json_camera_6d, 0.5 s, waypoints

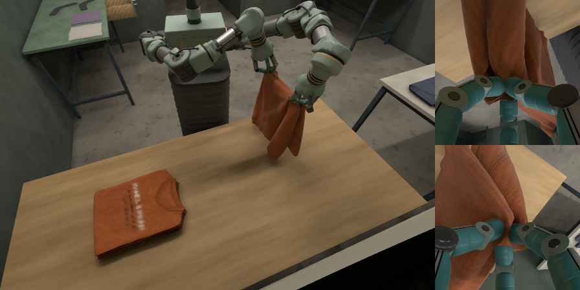R 221 -329 913, 43 42 80, 83 -54 -17, 4, tips 0 -12 145, 2 4 146, -13 3 143. L 302 -167 778, 2 25 97, -94 33 -7, 3, tips 0 5 145, 6 -7 147, -12 -6 143. Base. Camera 893, -2 -61 -79
{"right": {"position": [0.221, -0.329, 0.913], "rotation": [-0.359, -0.734, 0.576, 0.827, -0.536, -0.167], "gripper": 0.004, "thumb": [0.000, -0.012, 0.145], "index": [0.002, 0.004, 0.146], "middle": [-0.013, 0.003, 0.143]}, "left": {"position": [0.302, -0.167, 0.778], "rotation": [0.337, 0.910, -0.241, -0.941, 0.331, -0.065], "gripper": 0.003, "thumb": [0.000, 0.005, 0.145], "index": [0.006, -0.007, 0.147], "middle": [-0.012, -0.006, 0.143]}, "base": [0.000, 0.000, 0.000]}

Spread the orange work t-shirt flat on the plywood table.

{"right": {"position": [0.233, -0.333, 0.916], "rotation": [-0.359, -0.734, 0.577, 0.827, -0.537, -0.169], "gripper": 0.026, "thumb": [0.000, 0.013, 0.128], "index": [-0.029, -0.017, 0.113], "middle": [0.015, -0.009, 0.121]}, "left": {"position": [0.314, -0.170, 0.780], "rotation": [0.337, 0.910, -0.240, -0.941, 0.332, -0.064], "gripper": 0.029, "thumb": [0.000, -0.019, 0.126], "index": [-0.027, 0.016, 0.113], "middle": [0.014, 0.008, 0.122]}, "base": [0.002, -0.010, 0.000]}
